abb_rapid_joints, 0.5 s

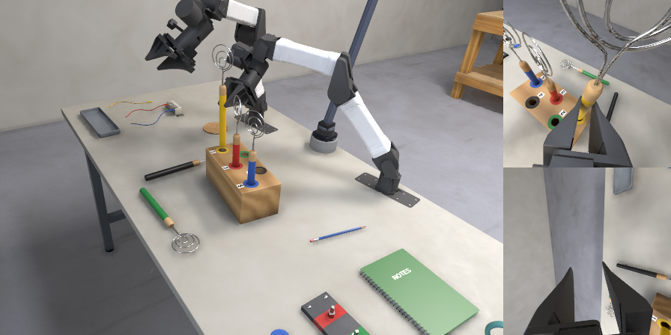R joints 14 13 61 66 116 -83, 501 -305 327, 67 -29 -69, -73 -8 -68, 51. L joints 64 42 41 78 143 -114, 424 -75 257, 80 18 -58, 20 -98 -2, 19. Camera 1074 694 676, -60 -60 -53, -73 69 5
T_ROB_R: MoveAbsJ [14.4,12.6,61.1,66.1,116.3,-83.3], vmax, fine, tool0;
T_ROB_R: g_MoveTo 50.5;
T_ROB_L: MoveAbsJ [63.7,42.5,40.6,78.3,142.6,-114.4], vmax, fine, tool0;
T_ROB_L: g_MoveTo 18.7;

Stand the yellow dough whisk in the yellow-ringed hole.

T_ROB_L: MoveAbsJ [63.7,40.1,46.6,74.0,142.2,-114.4], vmax, fine, tool0;
T_ROB_L: g_MoveTo 8.7;
